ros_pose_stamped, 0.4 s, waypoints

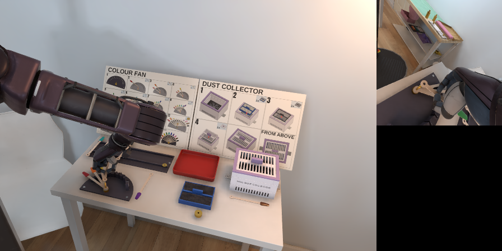R 204 -403 55, -2 -1 -100, 58 82 -2, 0, tips 15 29 91, 16 45 92, 5 37 55, -9 34 50, -17 32 46. Base. Camera -502 -142 722, 63 -56 -55, -64 -76 5
pose: {position: {x: 0.2036, y: -0.4032, z: 0.0547}, orientation: {x: -0.304, y: -0.953, z: 0.007, w: 0.006}}
gripper: {position: 0.0000}
thumb: {thumb_x: 0.0148, thumb_y: 0.0291, thumb_z: 0.0908}
index: {index_x: 0.0156, index_y: 0.0453, index_z: 0.0919}
middle: {middle_x: 0.0051, middle_y: 0.0368, middle_z: 0.0553}
ring: {ring_x: -0.0086, ring_y: 0.0336, ring_z: 0.0503}
little: {little_x: -0.0171, little_y: 0.0323, little_z: 0.0455}
base: {forward: 0.0000, left: 0.0000, turn_left: 0.000}

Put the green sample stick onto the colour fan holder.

pose: {position: {x: 0.2040, y: -0.4008, z: 0.0479}, orientation: {x: -0.288, y: -0.958, z: 0.006, w: 0.006}}
thumb: {thumb_x: 0.0156, thumb_y: 0.0344, thumb_z: 0.0875}
index: {index_x: 0.0166, index_y: 0.0397, index_z: 0.0891}
middle: {middle_x: 0.0050, middle_y: 0.0368, middle_z: 0.0552}
ring: {ring_x: -0.0088, ring_y: 0.0339, ring_z: 0.0499}
little: {little_x: -0.0170, little_y: 0.0330, little_z: 0.0456}
base: {forward: -0.0001, left: 0.0001, turn_left: 0.000}
